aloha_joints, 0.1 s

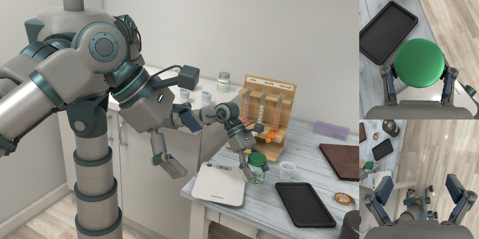R joints -28 74 61 143 -93 85 54, 351 -368 421, 62 15 -77, -13 -95 -28, 96. L joints 15 11 -22 104 -151 68 -17, 529 58 112, 54 -48 -69, -68 -73 -2, 63. Torso joints 422. Base. Camera 395 -822 698, -13 89 -43, 99 16 4
[0.261, 0.198, -0.379, 1.822, -2.628, 1.188, -0.303, 0.66, -0.480, 1.295, 1.069, 2.487, -1.615, 1.491, 0.944, 1.00, 0.422, 0.000, 0.000, 0.000]

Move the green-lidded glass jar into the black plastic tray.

[0.377, 0.152, -0.361, 1.646, -2.616, 1.155, -0.340, 0.56, -0.480, 1.294, 1.070, 2.488, -1.614, 1.492, 0.944, 1.00, 0.422, 0.000, 0.000, 0.000]
